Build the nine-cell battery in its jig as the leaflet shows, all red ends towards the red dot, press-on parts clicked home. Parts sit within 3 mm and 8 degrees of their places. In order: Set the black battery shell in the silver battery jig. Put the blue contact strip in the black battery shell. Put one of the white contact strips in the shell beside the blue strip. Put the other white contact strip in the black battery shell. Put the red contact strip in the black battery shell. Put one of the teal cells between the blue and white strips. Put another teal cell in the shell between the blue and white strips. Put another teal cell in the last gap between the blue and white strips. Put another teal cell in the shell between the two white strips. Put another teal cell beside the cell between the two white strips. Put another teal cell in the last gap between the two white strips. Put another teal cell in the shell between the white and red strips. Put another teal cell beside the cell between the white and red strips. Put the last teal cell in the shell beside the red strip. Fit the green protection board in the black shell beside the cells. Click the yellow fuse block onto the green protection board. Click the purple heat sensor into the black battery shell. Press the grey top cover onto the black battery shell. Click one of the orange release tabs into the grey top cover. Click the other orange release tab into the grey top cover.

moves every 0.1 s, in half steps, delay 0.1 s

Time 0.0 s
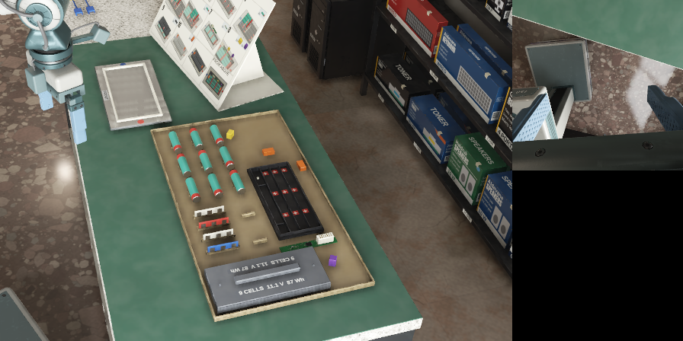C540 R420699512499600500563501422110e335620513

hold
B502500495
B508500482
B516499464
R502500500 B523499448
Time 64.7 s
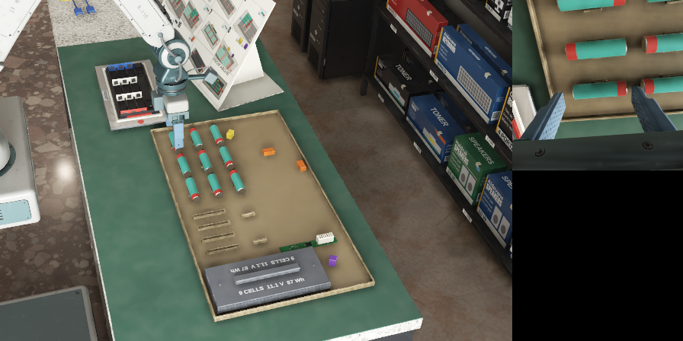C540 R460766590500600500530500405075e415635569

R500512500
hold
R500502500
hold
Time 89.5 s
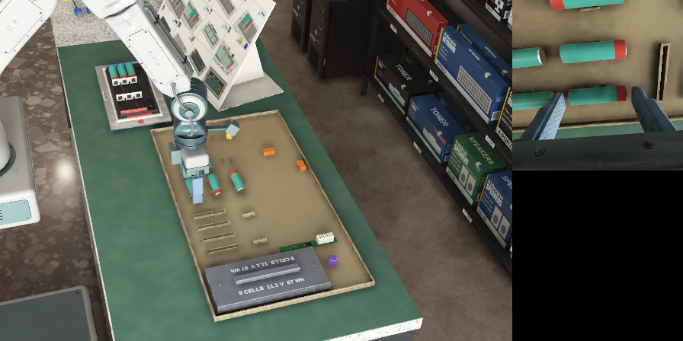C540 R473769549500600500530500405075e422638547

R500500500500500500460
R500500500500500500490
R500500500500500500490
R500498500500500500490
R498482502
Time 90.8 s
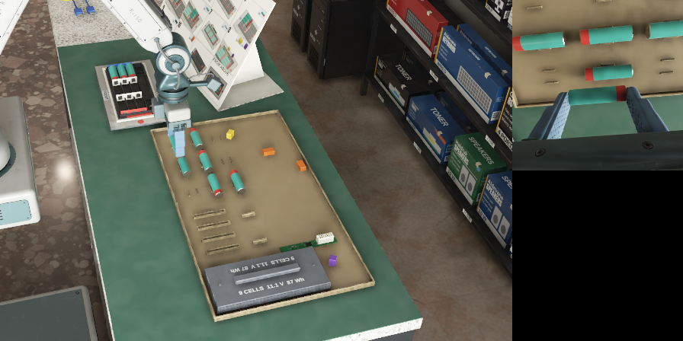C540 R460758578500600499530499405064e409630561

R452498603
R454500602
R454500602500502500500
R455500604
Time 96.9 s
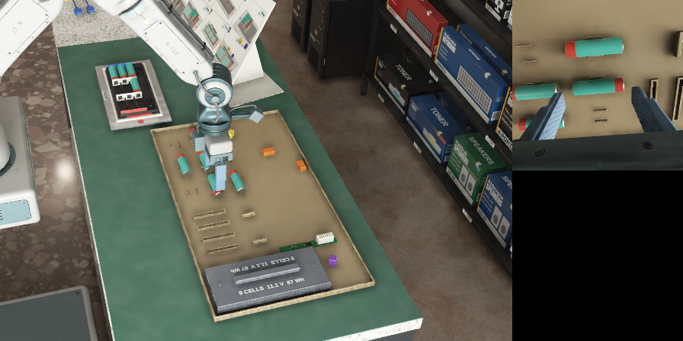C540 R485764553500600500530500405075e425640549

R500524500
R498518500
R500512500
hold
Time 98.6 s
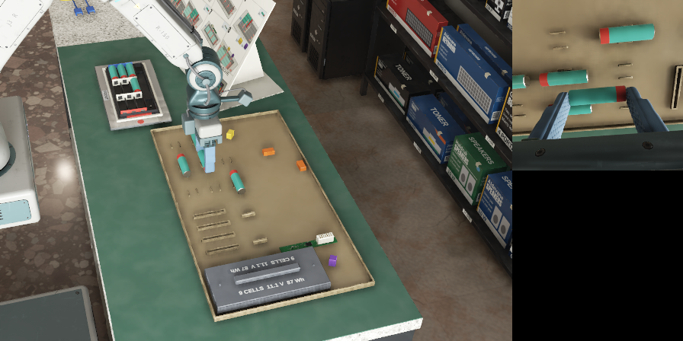C540 R477759564500600499530499405064e420636553

R440494589502500502500e469482541
R440496589
R441498587
R441500587
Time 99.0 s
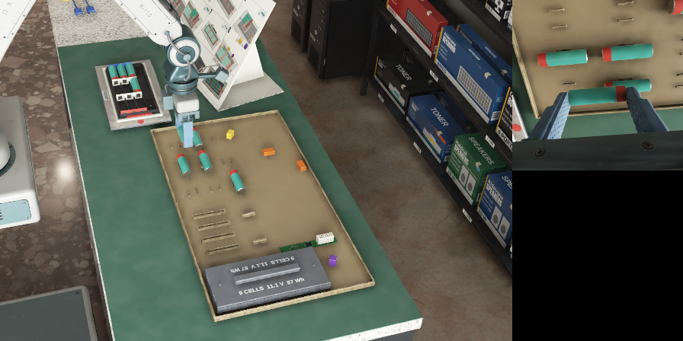C540 R465758583500600500530500405064e413632561

R440500589500502500500
R440500589
R440500589
R439500587
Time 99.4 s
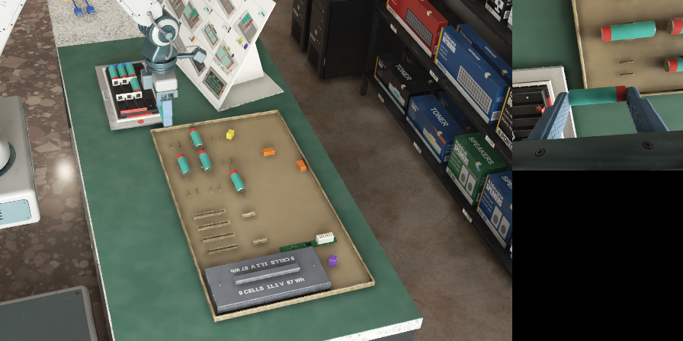C540 R451758604500600500529500404064e405630573

R439500587
R439500587
R439500587
R441500587
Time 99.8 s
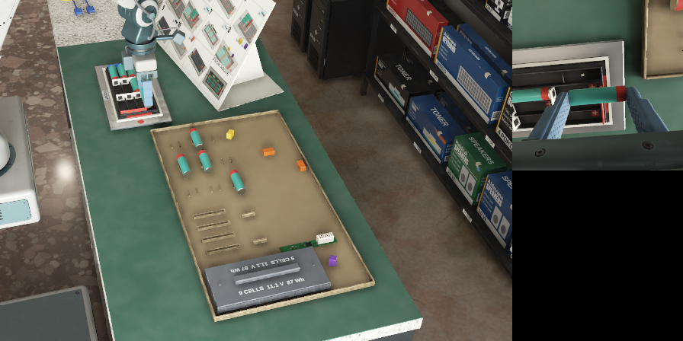C540 R438758622500600500529499404064e400631582

R443502586
R449508575502500502500
R463514554
R479512528
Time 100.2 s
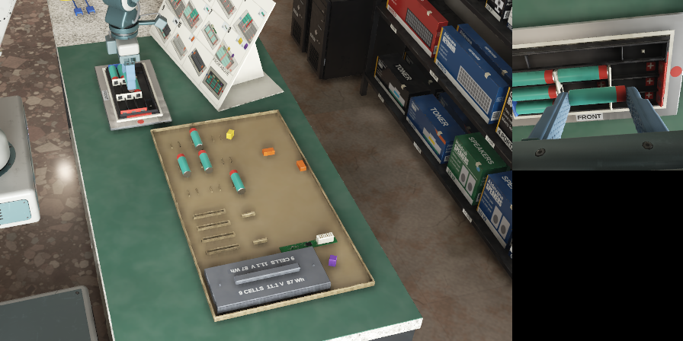C540 R428760637500600500529500404064e397633590

R492506512
hold
hold
hold
R500502500
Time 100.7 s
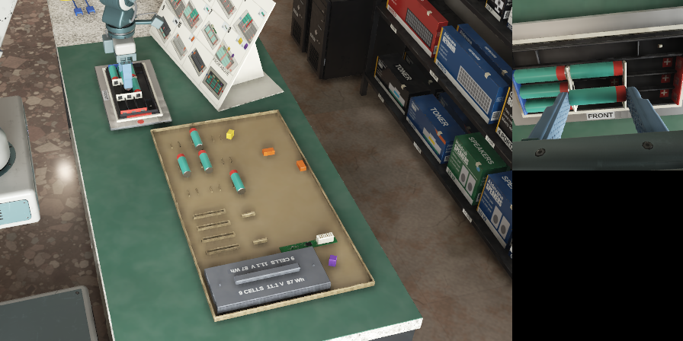C540 R427761639500600500529501404064e397634591

R502506498
R502508498
R502510500
R500510500
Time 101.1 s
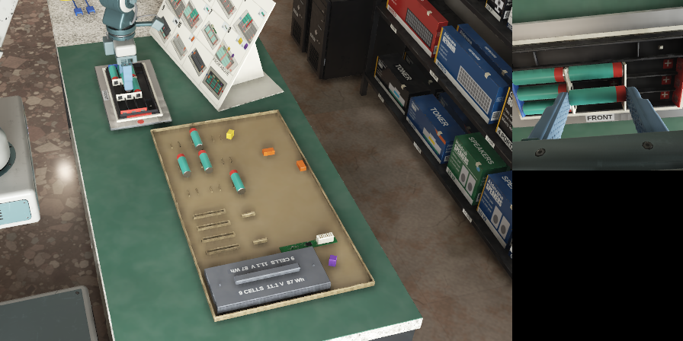C540 R427762639500600500529501404064e397634592

R500512500
R500512498
R500512498
R500510500
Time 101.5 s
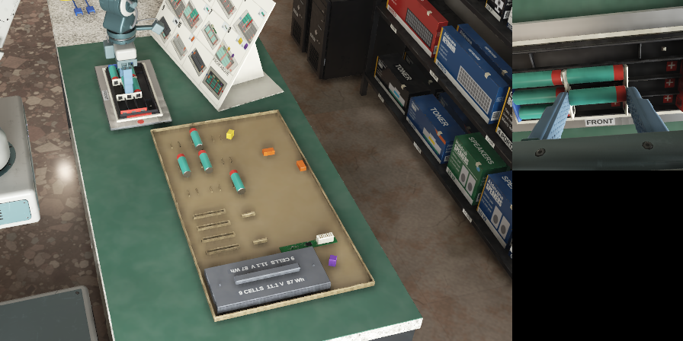C540 R427765639500600500529501404064e398636593

R500508500
hold
hold
R500500500
hold
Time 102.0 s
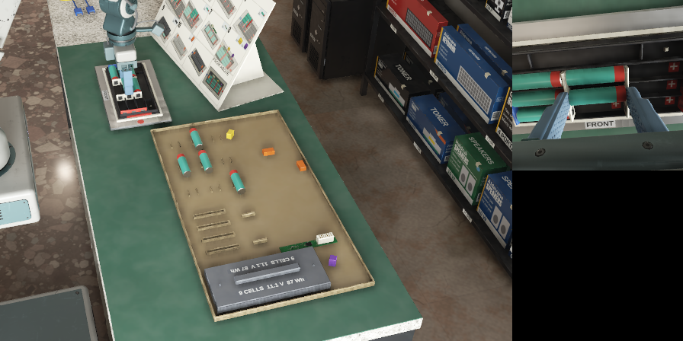C540 R427765639500600500529500404064e399636594

hold
hold
R500500500500500500511
hold
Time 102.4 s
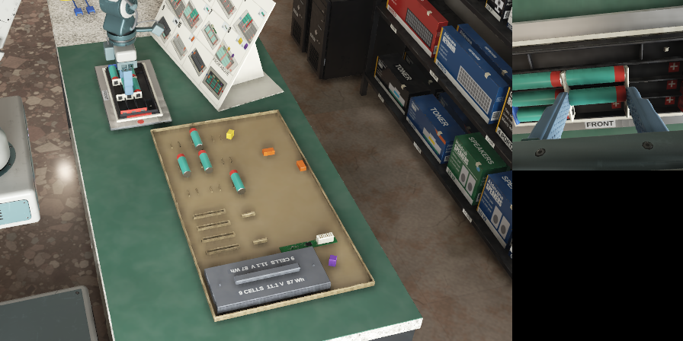C540 R427765639500600500529500404064e399636594

hold
hold
R502498500
R505484495
R512470488
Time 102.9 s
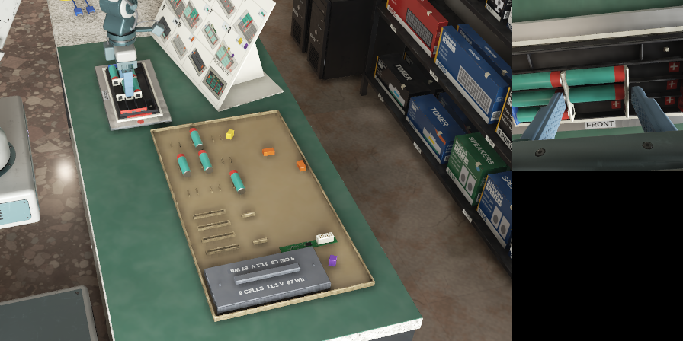C540 R427765639500600500529500404075e399636594

R536470463
R561482437
R577492424
R579496422
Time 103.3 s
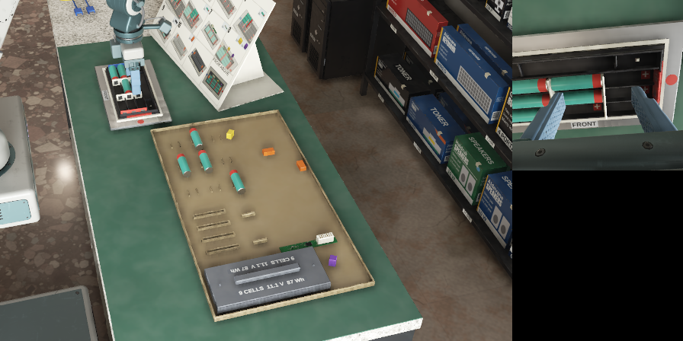C540 R434760632500600500529500404075e400633587

R577498422
R579500422
R579502422
R579502422
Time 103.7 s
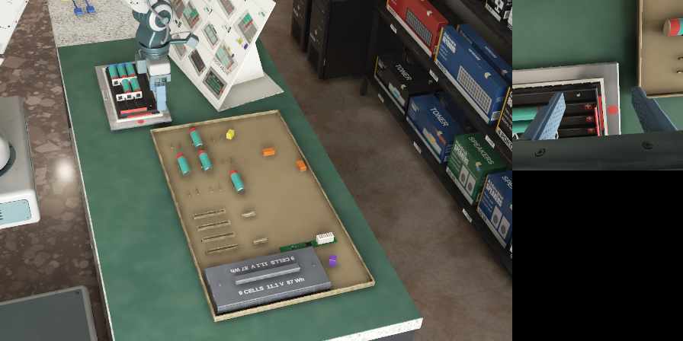C540 R453760613499600501529501404075e410634576

R577502422498500498500
R575504425
R560512440
R541516460
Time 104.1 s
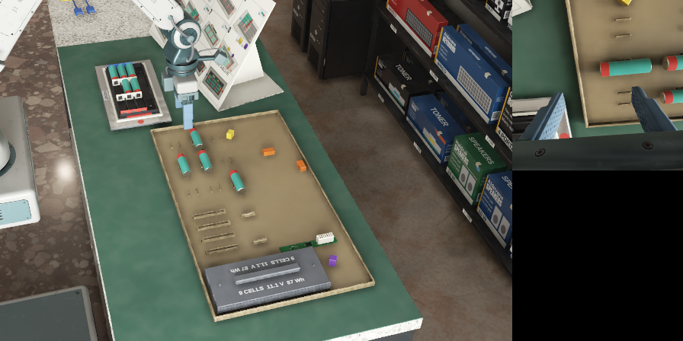C540 R468761597500600500529500404075e417637570

R521512480
hold
hold
hold
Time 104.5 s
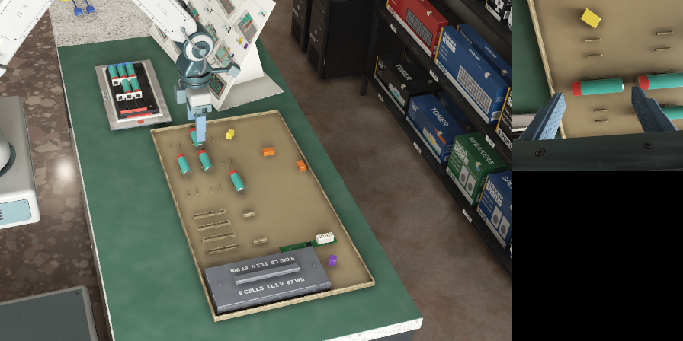C540 R472763593500600500529500404075e419638569

R500510500500498500500
R500522500
R500528500500498500500
R500524500
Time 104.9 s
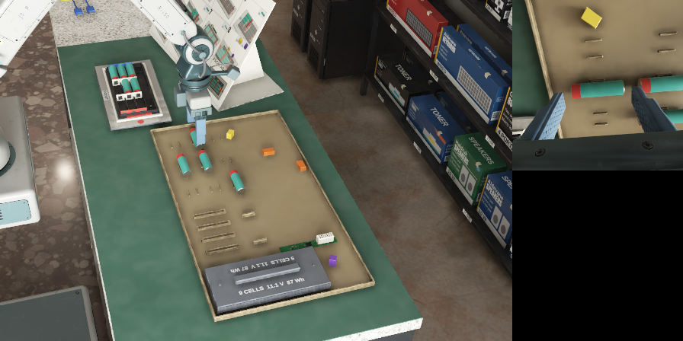C540 R472766593500600500530500405075e420639569

R498516500
R498512500
hold
hold
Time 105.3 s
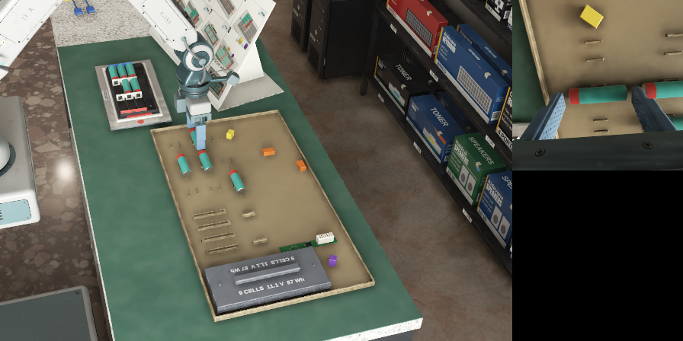C540 R472769593500600500530500405075e423641570

hold
R500500500500500500460
R500500500500500500460
R500500500500500500460
R500500500500500500490
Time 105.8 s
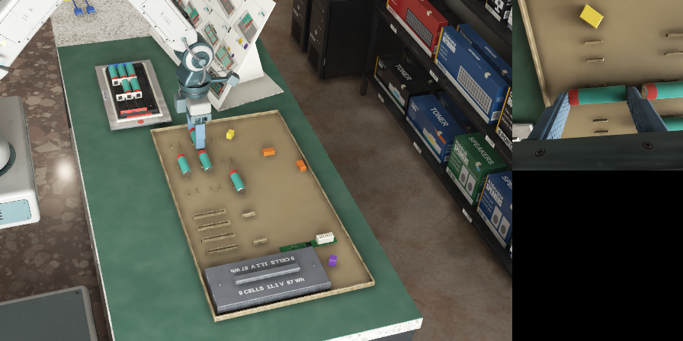C540 R472769593500600500530500405064e423641570

R500496500500500500490
R500478500500498500490
R494460503500490500500
R479456516500464500500
R463462531500438500500
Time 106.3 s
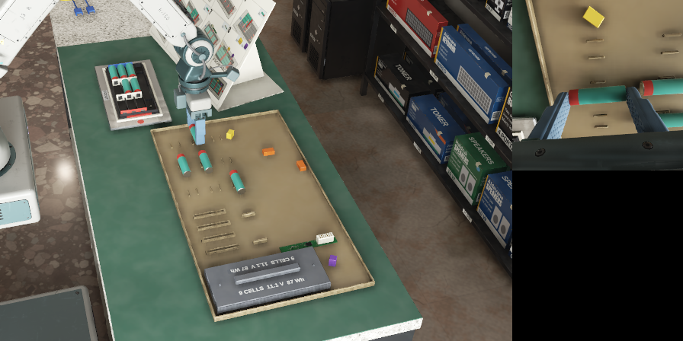C540 R472765594500600500533500406064e420639569

R457474539500424500500
R455484539500420500500
R455490539500420500500
R455492539500420500500
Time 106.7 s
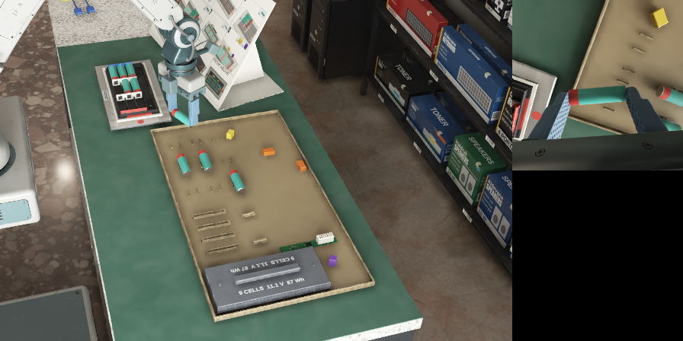C540 R462759602500600500580500440064e415634567

R455494539500420500500
R455496539500420500500
R453500540500420500500
R453500540500420500500
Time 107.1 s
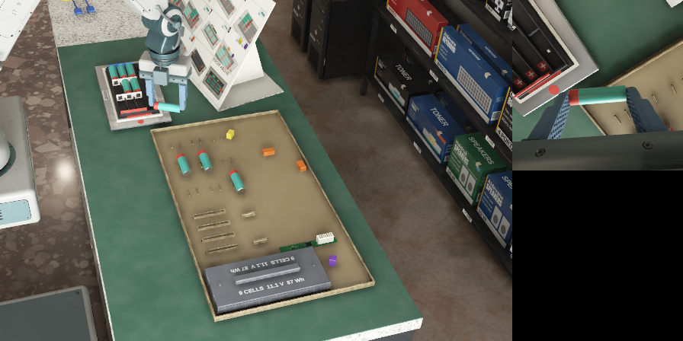C540 R454758609500600500599500488064e413633566

R453500540500420500500
R455500539500420500500
R455500539500420500500
R455500539500420500500
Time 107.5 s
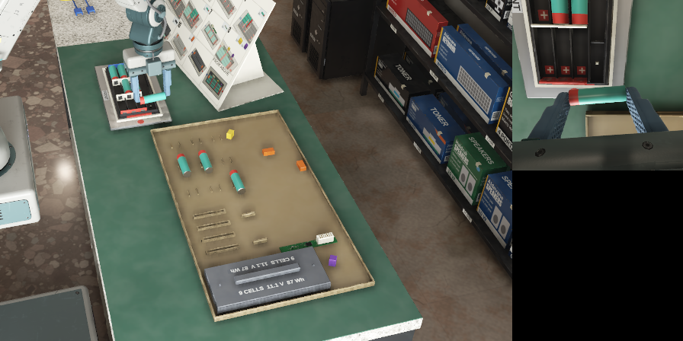C540 R443758619500600500585500553064e414634568

R455500539500420500500
R453500540500420500500
R453500540500420500500
R455500541500420500500
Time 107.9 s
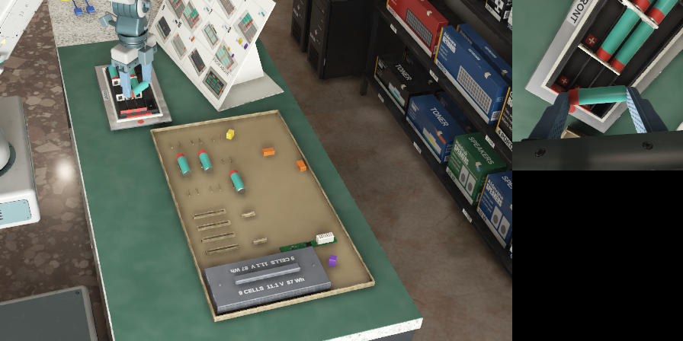C540 R434758626500600500547500588064e415635569

R455504541500420500500
R456506537502424500500
R465510529502440500500
R477512519500460500500
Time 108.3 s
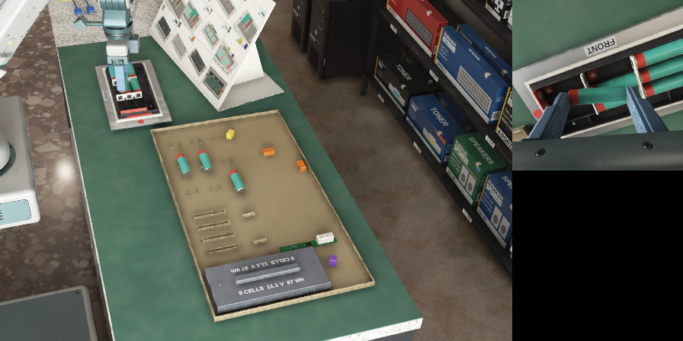C540 R424759634500600500490500600064e418638572

R490510510500480500500
hold
hold
R500498500500500500500
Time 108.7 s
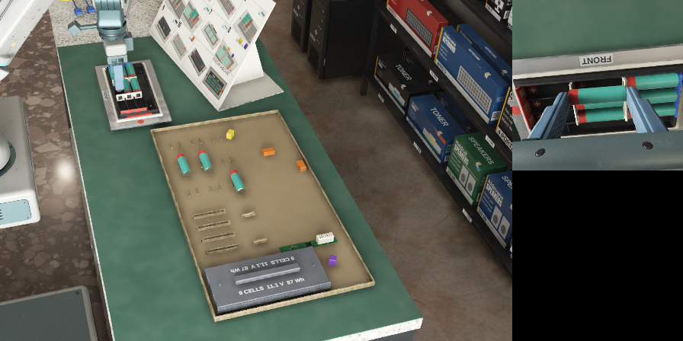C540 R421761637500600500471500596064e420640574

R500500500
R500504500500498500500
R498508500
R498510500
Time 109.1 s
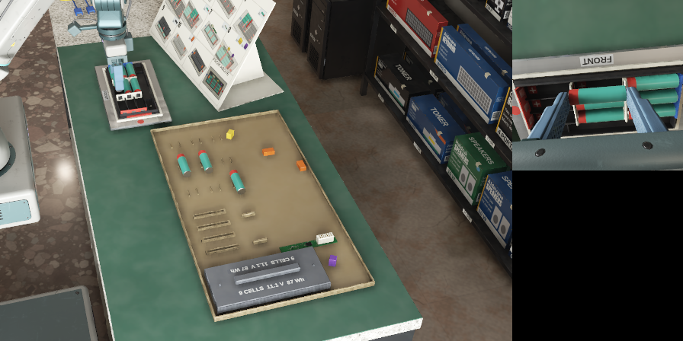C540 R421761637500600500470500596064e420641575

R500510500
R500510500
R500512500
R500512500
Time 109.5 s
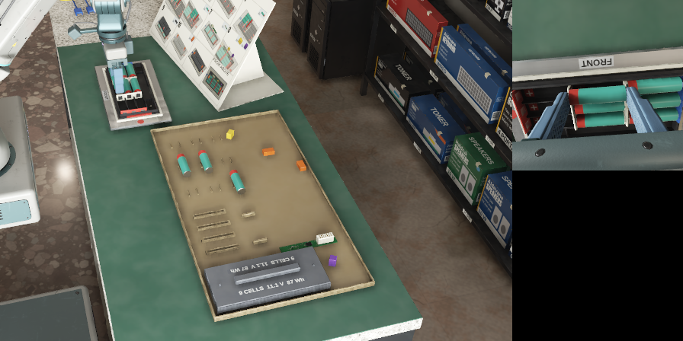C540 R421764637500600500470500596064e421642576

R500510500
R500508500
hold
R500502500
